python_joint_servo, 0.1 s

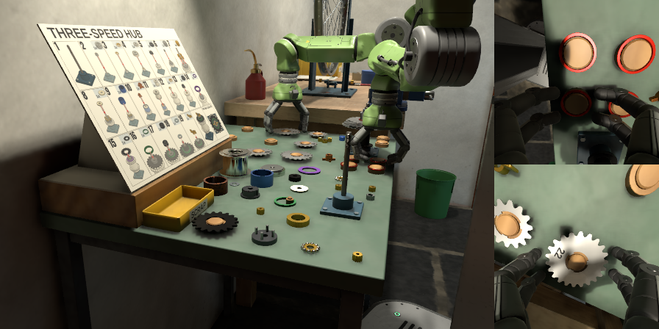R joints -20 18 25 46 146 108 111, 548 -30 821, 0 0 -100, 58 82 0, 98, tips 18 -57 147, 18 57 146, -18 57 147, -18 -57 146. L joints -52 -41 16 118 143 113 37, 178 76 806, 0 0 -100, 93 38 0, 42, tips 19 29 131, 18 -29 131, -18 -29 130, -18 29 130. Torso joints 789. Base. Camera -244 1046 1111, 64 -71 -30, -74 -67 1
right.servo_j([-0.345, 0.312, 0.433, 0.802, 2.541, 1.877, 1.932])
right.gripper.move(0.098)
right.move_thumb(0.018, -0.057, 0.147)
right.move_index(0.018, 0.057, 0.146)
right.move_middle(-0.018, 0.057, 0.147)
right.move_ring(-0.018, -0.057, 0.146)
left.servo_j([-0.900, -0.723, 0.280, 2.053, 2.499, 1.966, 0.641])
left.gripper.move(0.042)
left.move_thumb(0.019, 0.029, 0.131)
left.move_index(0.018, -0.029, 0.131)
left.move_middle(-0.018, -0.029, 0.130)
left.move_ring(-0.018, 0.029, 0.130)
torso.move(0.789)
base.move(0.000, 0.000, 0.000)

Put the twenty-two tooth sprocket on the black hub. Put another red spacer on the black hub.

right.gripper.move(0.088)
right.move_thumb(0.018, -0.051, 0.147)
right.move_index(0.018, 0.051, 0.146)
right.move_middle(-0.018, 0.053, 0.147)
right.move_ring(-0.018, -0.051, 0.146)
left.servo_j([-0.900, -0.723, 0.281, 2.053, 2.498, 1.966, 0.640])
left.gripper.move(0.033)
left.move_thumb(0.019, 0.024, 0.131)
left.move_index(0.018, -0.024, 0.131)
left.move_middle(-0.018, -0.024, 0.130)
left.move_ring(-0.018, 0.024, 0.130)
